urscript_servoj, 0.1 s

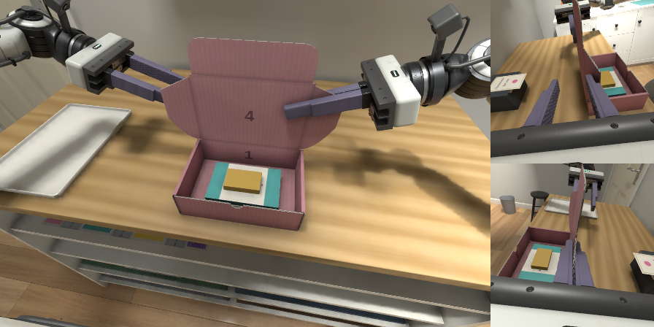R joints 74 46 -66 95 -46 55 -57, 488 -10 157, -1 94 -34, 100 1 0, 1. L joints 100 61 -104 76 -14 75 -89, 512 208 155, 1 -94 -34, -100 -1 -1, 49. Torso joints 215. Base. Head 10 48. Camera 148 14 383, 66 12 -74, 17 -98 0
servoj([1.2915, 0.7951, -1.1589, 1.6591, -0.8113, 0.9589, -0.9980]) # right
rq_move(252) # right
servoj([1.7386, 1.0715, -1.8078, 1.3321, -0.2444, 1.3035, -1.5518]) # left
rq_move(157) # left
set_torso([0.215])
set_base([0.000, 0.000, 0.0000])
set_head([0.1742, 0.8362])

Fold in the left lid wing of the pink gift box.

servoj([1.2958, 0.7969, -1.1598, 1.6624, -0.8155, 0.9512, -0.9889]) # right
rq_move(255) # right
servoj([1.7961, 1.1136, -1.8693, 1.4534, -0.2298, 1.2360, -1.5423]) # left
rq_move(156) # left
set_torso([0.213])
set_base([0.000, 0.000, 0.0002])
set_head([0.1718, 0.8332])
